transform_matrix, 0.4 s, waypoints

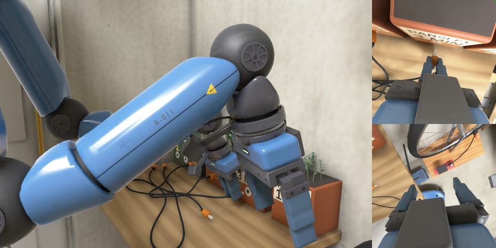R 535 -222 183, 30 0 -95, 0 -100 0, 94. L 621 153 48, 37 11 -92, 28 -96 0, 14. Base. Camera 308 -591 396, 24 95 -20, 97 -24 0
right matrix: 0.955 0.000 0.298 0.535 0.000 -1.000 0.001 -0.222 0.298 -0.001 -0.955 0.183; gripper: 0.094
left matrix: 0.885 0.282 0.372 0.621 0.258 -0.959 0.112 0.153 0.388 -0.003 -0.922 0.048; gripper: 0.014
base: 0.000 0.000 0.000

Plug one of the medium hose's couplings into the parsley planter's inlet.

right matrix: 0.957 -0.001 0.290 0.534 -0.002 -1.000 0.003 -0.222 0.290 -0.003 -0.957 0.183
left matrix: 0.885 0.282 0.370 0.623 0.259 -0.959 0.112 0.154 0.387 -0.003 -0.922 0.048; gripper: 0.000
base: 0.001 0.000 -0.001
